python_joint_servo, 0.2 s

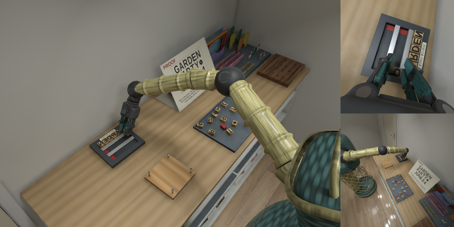R joints 104 23 43 61 -27 -56 -83, 960 -163 82, -1 42 -91, 100 2 0, 31. Torso joints 697. Base. Camera 124 343 1149, 50 -50 -71, -70 -71 1
arm.servo_j([1.811, 0.408, 0.746, 1.062, -0.469, -0.975, -1.442])
arm.gripper.move(0.031)
torso.move(0.697)
base.move(0.000, 0.000, 0.000)

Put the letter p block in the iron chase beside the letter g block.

arm.servo_j([1.805, 0.406, 0.748, 1.058, -0.469, -0.978, -1.452])
arm.gripper.move(0.023)
